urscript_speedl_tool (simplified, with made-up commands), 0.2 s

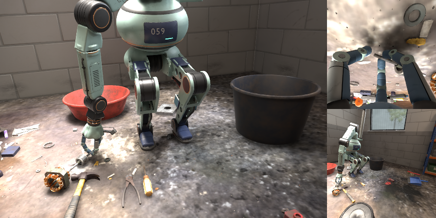R -364 563 932, -23 97 4, -38 -5 -92, 19, tips 0 -32 147, 10 5 147, -9 5 146. Camera 592, -2 37 93, 100 5 0

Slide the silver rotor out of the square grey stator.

speedl(in_tool([0.003, -0.048, -0.002, 0.00, 0.00, 0.00]), a=5)
rq_move(248)
set_thumb([0.000, 0.000, 0.000])
set_index([0.000, 0.000, 0.000])
set_middle([0.000, 0.000, 0.000])
